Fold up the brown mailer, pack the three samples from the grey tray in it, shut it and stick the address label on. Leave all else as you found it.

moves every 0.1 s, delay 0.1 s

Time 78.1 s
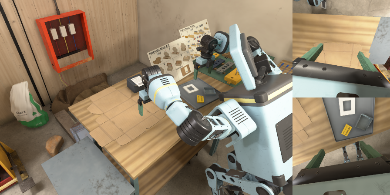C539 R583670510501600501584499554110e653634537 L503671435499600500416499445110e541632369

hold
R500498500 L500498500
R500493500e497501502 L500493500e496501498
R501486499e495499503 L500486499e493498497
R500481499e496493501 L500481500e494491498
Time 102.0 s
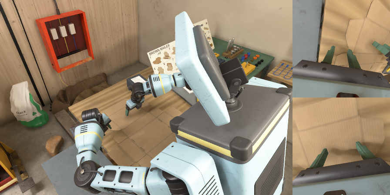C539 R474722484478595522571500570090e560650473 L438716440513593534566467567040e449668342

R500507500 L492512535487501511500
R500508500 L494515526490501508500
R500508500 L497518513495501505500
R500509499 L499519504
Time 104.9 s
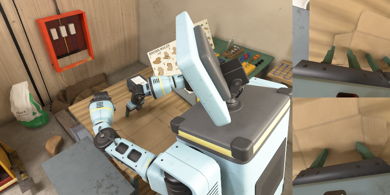C539 R474725485478595523572500570089e559652472 L437716456500598519571486569040e460659372

L497515498508499496500
L500511501508499497500
L502507503507499497500
L504503506506500496500
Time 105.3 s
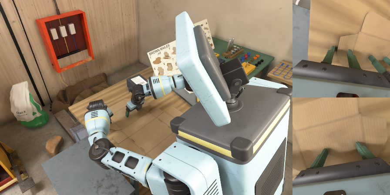C539 R474725485478595523572500570089e560652473 L435722454504595531569475568040e457665364

L505498506508500493500
L504495505510499491500
L504493505512499490500
L505491505513500488500
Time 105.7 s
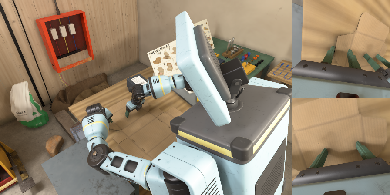C539 R474725485479595523572499570089e560652473 L437721456512590543565460565041e456668360

L506491506514500488500
L505492506515498488500
L504494506514498488500
L504497505514499488500
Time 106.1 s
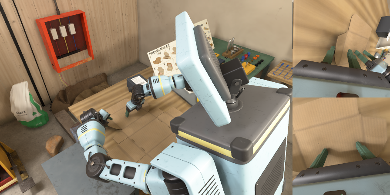C539 R474725485479595523572499570089e560652473 L438717457525576560556438555040e455673354

L504499506512499490500
L505502506509499491500
L506503507506500493500
L505504506504500496500
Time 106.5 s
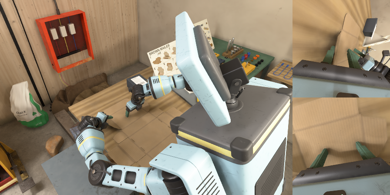C539 R474725485479595523572499570089e560652473 L440716459534560573544421544040e457679352

L503502505502500498500
hold
hold
hold
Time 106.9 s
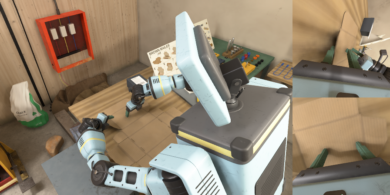C539 R474725485479595523572499570089e560652473 L441717460537555575541418540040e459681353

R500510499 L500505500500500500460
L499510498
R500511499 L500512498
R500510499 L501510499
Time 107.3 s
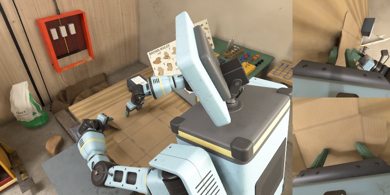C539 R474725485479595523572499570089e560652473 L441719459536556575541418541018e459681352

R500503499 L502507500
R501494497500499501500 L503504502
R508486490502499503500
R518482483505500505500
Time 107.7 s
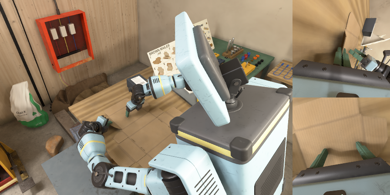C539 R474724484478595522571500570090e560651473 L440721459537555575541418540002e460682352

R528488475507500507500
R533494472508500508500
R534498470507500508500
R535500468507500507500
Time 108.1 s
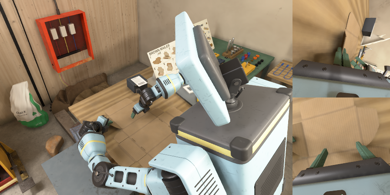C539 R485718474469589532571500570090e571645482 L441721459537555575541418540002e460682352

R536501468508501507500
R536501468509501508500
R536501468508500508500
R534502470508500507500
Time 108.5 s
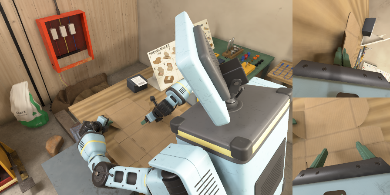C539 R501718460458580542571500570090e578647486 L441721459537555575541418540002e460682352

R524508479506500505500
R512516488504500503500
R505520495503500502500
R503521498502500501500
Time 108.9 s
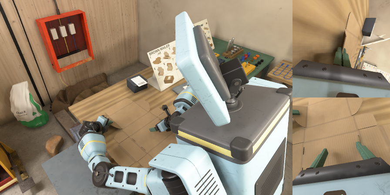C539 R512721451451572549571500570090e577653484 L441721459537554575541418540002e460682352

R502514499
R502512499499500499500
hold
hold
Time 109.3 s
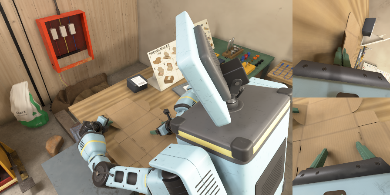C539 R512724450449569552571500570090e577656483 L441721459537555575541418540002e460682352

L507490500500510504510
L513477499502519509500
R502512501 L514468495505524511500
L513468490506525511500
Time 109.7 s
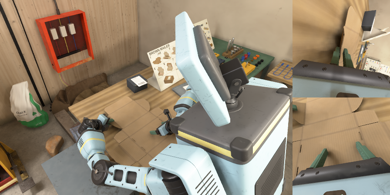C539 R512724450449568552571500570090e576656483 L443716459543556571551420532012e459680354

L514470487508524512500
L515473485510523512500
L517476483512521513500
L518478482514520514500
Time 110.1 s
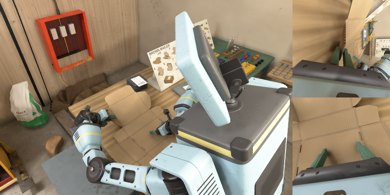C539 R512724450449568552571500570090e576656483 L449704453555558560571430502013e455675352

L519483481515519514500
L519487482516517514500
L519490482516517515500
L519493482516517515500
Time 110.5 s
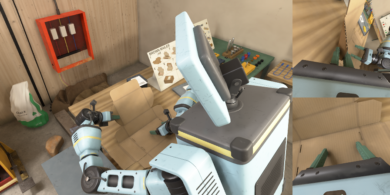C539 R512724450449568552571500570090e576656483 L456695445558558558581451468013e453676342

L520496483516517515500
L520498484516517515500
L520501485515517514500
L519503485515517515500
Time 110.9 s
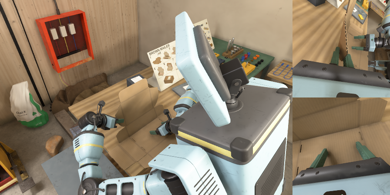C539 R512724450449568552571500570090e576656483 L463692437557558558579482441013e452679333

L519505486515517515500
L518507486515517515500
L517508486515518516500
L517510487514518517500
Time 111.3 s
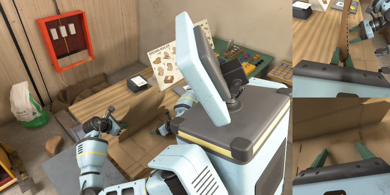C539 R512724450449568552571500570090e576656483 L470693430557558558562515423013e453681325

L515511488513517517500
L514512488512517517500
L514515489512517517500
L514517489513517517500
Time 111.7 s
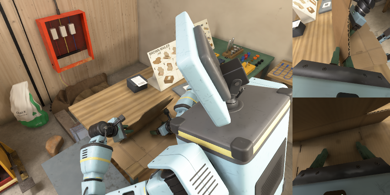C539 R512724450449568552571500570090e576656483 L477697424556561556533545417013e454683319

L513518489512517517500
L511517490511516515500
L508513494506511509500
L506509496
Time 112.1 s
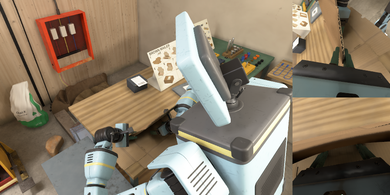C539 R512724450449569552571500570090e576656483 L482702419553564555500565424014e456685314

hold
hold
hold
hold
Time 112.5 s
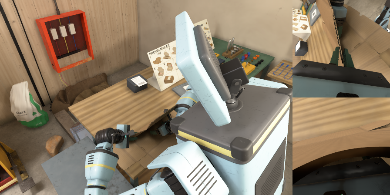C539 R512724450449568552571500570090e576656483 L482703419553564555497567426015e456685314

hold
hold
L499501502492496493511
L493494507487489486500
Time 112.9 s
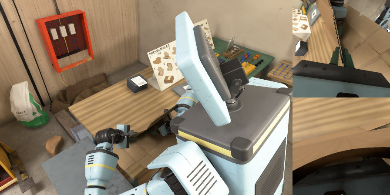C539 R512724450449568552571500570090e576656483 L482703419553564555497567426015e456685314

L488488512486485484500
L486486514486484484500
L485488514486484483500
L485490513486484483500
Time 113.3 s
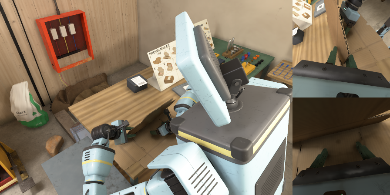C539 R512724450449568552571500570090e576656483 L478698423556562555527549417026e455684318

L484492513487484483500
L484493513487484484500
L483495512486485484500
L482497512485485485500
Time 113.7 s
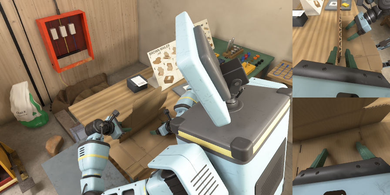C539 R512724450449568552571500570090e576656483 L472694428558558557557521421026e453682324

L481498512484485485500
L481499511484485485500
L479502506484485485500
L476505500484485486500
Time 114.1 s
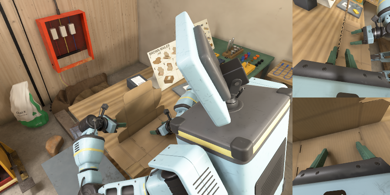C539 R512724450449569552571500570090e576656483 L464693433559557557575488435026e452679330

L473505489486486487500
L473503483489488489500
L482502488493493494500
L494501496
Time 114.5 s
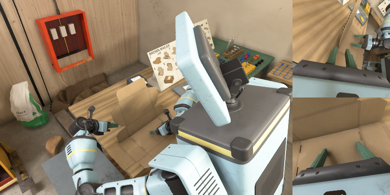C539 R512724450449569552571500570090e576656483 L453694429559557558581460457026e451677328

hold
hold
L499501501
hold
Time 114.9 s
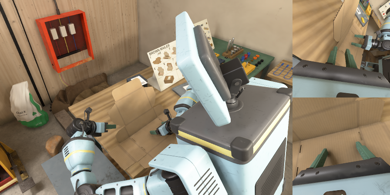C539 R512724450449569552571500570090e576656483 L452694427558558557581458459026e450676327

L499501502
L498502503
hold
hold
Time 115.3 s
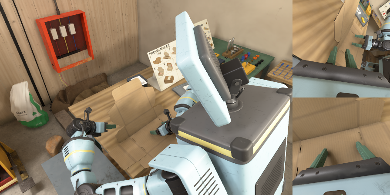C539 R512724450449568552571500570090e576656483 L451694428558558557581458459026e450676327

hold
R502513502493500493500 L498508497507509508474
R502514502488500488500 L497515494514518517500
R502514503486500486500 L496517494517521520500
R503515503486500486500 L495517494517521520500
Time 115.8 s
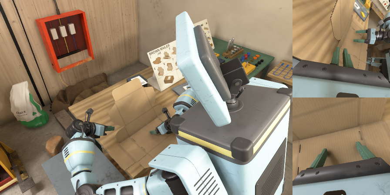C539 R512724450454575547571500570090e577654484 L451697426558559555579474445005e451677327

R503515503486500487500 L495517494517521520500
R504515503486500487500 L496517494517521520500
R504514503486501487500 L496517494517521520500
R505514503487501487500 L496517494517520520500
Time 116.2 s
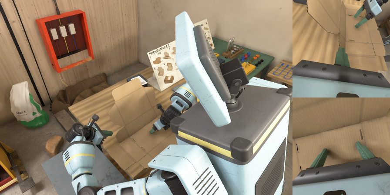C539 R512724450469590532571500570090e579650486 L449704423557563553559514420000e452679326

R506514503487501488500 L495519497516519519500
R506513503488501489500 L496521503513516516500
R506512503492501492500 L503524515507509509500
L511522525503504503500
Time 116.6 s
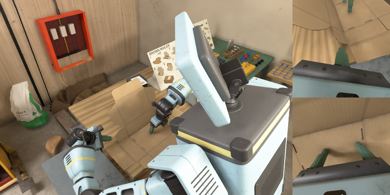C539 R512725450485598516571500570089e579648486 L447713421553567552527545415000e453682325

L521512520501502503500
L528501507500503505500
L532493494499505508500
L534489488499507511500e499500484
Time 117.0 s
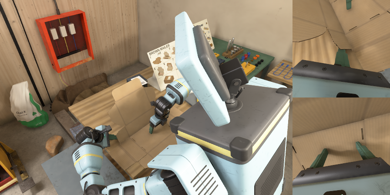C539 R512725451487598513571500570089e579648486 L455718428552569551519549415000e455685329

L536490492498509513500
L537492501497510514500
L535495512497511514500
L531499521496511514500
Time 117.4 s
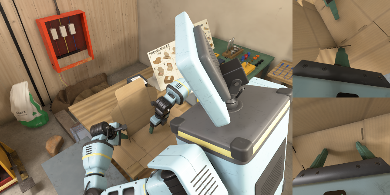C539 R512725451487598514571500570089e579648486 L470714426543579543498548412000e455684327

L524504528496511514500
L517509532496511513500
L508511529498510509500
L502509522501508505500
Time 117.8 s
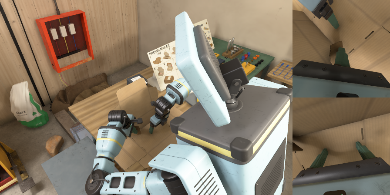C539 R512725451487598514571500570089e579648486 L481715437532589531474540412000e456682345

L500504509502506502500
L500496496501504501500
L497486479
L492478465
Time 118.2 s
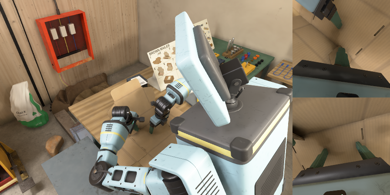C539 R512725451487598513571500570089e579648486 L482716441530591529463540416000e458680350

L486478459499496499500
L484483457497492497500
L489493455494485495500
L499501455492478494500
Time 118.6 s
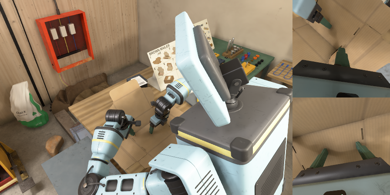C539 R512725451487598513571500570089e579648486 L477707424530591530469539413000e451677334

L516506462489473496500
L530507471486470498500e505509489
L540509476485469500500
L545509477485470501500
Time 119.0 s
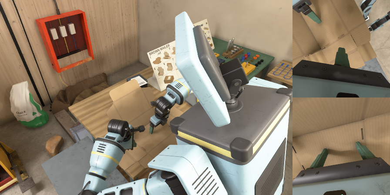C539 R512725451487598514571500570089e579648486 L483709407524593527507526404000e451678321

L547510478486469501500
L546511480487470501500e509512525
L539513486492475504500e504503526
L532516492499481508500e503501526
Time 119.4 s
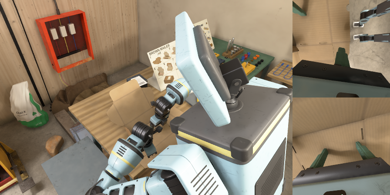C539 R512725451487598514571500570089e579648486 L503713397513598515550507414000e456685328

L527518496503485509500e506502526
L522521498504487510500e507502526
L512526501505492508500e503497517
L503528502505497505500e499498504
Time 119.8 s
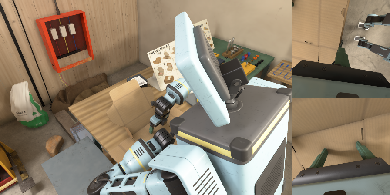C539 R512725451487598513571500570089e579648486 L516721394495598519569517429000e458686340

L499519501503499503500e500501498
hold
L500500502
hold
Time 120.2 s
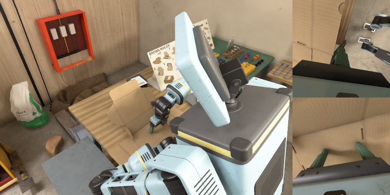C539 R512725451487598513571500570089e579648486 L516729394489597523569525432000e458686341

hold
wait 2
L501499501
hold
hold
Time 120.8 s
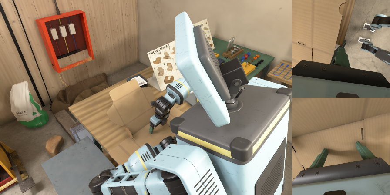C539 R512725451487598513571500570089e579648486 L516729394489597523569524432000e458686341

hold
L496500506502500498500
L492498510503500496500
L493494508502500497500
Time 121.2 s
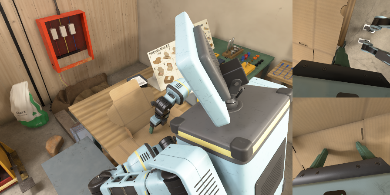C539 R512725451487598513571500570089e579648486 L515729396491596525570524433000e458685340

L497490504
L497487504500500499500
L497486505499500499500
L496485506499500499500
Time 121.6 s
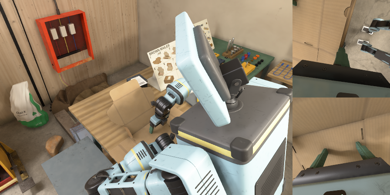C539 R512725451487598514572500570089e579648486 L514724397494597525570522432000e456683339

L496484506499500499500
L494483508499500499500
L492484510499500499500
L489486513498501497500
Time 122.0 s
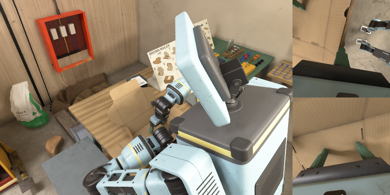C539 R512725451487598514572500570089e579648486 L512717399496597523570519432000e454679341

L485489517496501496500
L480492523494501494500
L476495527492501493500
L475500526493500494500
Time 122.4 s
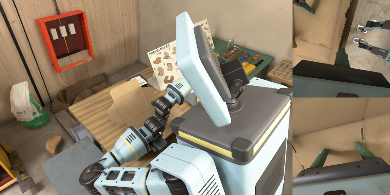C539 R513725451487598514572500569089e580648486 L506712406504599516570508429000e452674343

L478503523496500496500
L481509520498500498500
L483513518
L486514514
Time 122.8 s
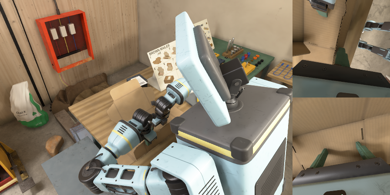C539 R513725451487598514572500569089e579648486 L497714415510599510570500428000e451671345

L490512510
L494507506
L495505504
hold
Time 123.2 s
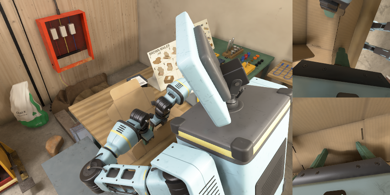C539 R513725451487598514572500569089e579648486 L495716417511599509570499428000e452672346

hold
hold
hold
hold
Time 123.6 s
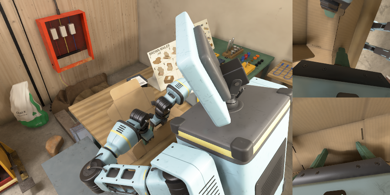C539 R513725451487598514572500569089e579648486 L495717418511599509570499428000e452672346

hold
hold
hold
hold
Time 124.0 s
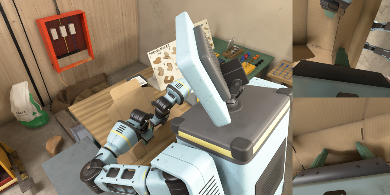C539 R513725451487598514572500569089e579648486 L495717418511599509570499428000e452672346

L506493493
L515485483
L521487477
L522491477
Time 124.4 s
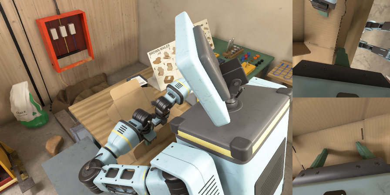C539 R513725451487598514572500569089e579648486 L499712413510599510570500429000e451672345

L522494477501500502500
L520496476503501502500
L509498477507509499500
L496499478510518496500
